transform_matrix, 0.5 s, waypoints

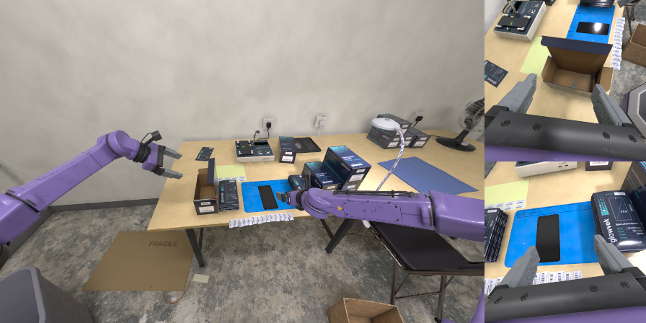R 591 -259 116, 76 7 -64, 9 -100 0, 90. L 668 197 246, 31 -66 -68, -95 -16 -27, 90. Camera 137 -9 647, 80 -8 -60, -10 -100 0
right matrix: 0.640 0.088 0.763 0.591 0.058 -0.996 0.066 -0.259 0.766 0.002 -0.643 0.116; gripper: 0.090
left matrix: -0.074 -0.949 0.307 0.668 -0.732 -0.157 -0.663 0.197 0.677 -0.274 -0.683 0.246; gripper: 0.090

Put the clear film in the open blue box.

done
